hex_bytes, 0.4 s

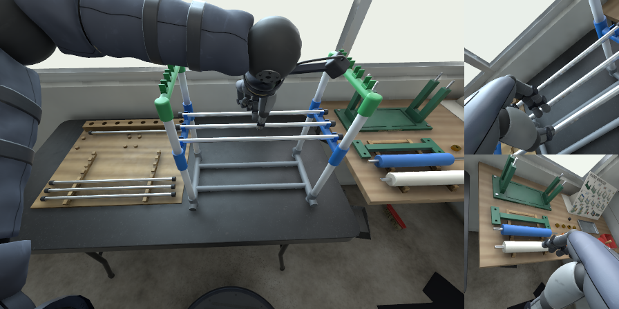R 470 267 208, 0 100 0, 56 0 83, 96, tips 15 -12 123, 21 106 124, 4 106 125, -13 107 122, -28 104 102. L 64 293 365, 0 100 0, 0 0 -100, 19, tips 15 -30 125, 24 -63 125, 6 -64 125, -10 -41 65, -21 -39 59. Base. Head 6 49. Camera 610, 0 75 66, 100 0 0

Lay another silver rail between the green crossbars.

8008008008008008000008008008008008008008008008008008008008008008005D17E837E8028047DDCE580080080080080080080080080080180D808800800800800800800800800
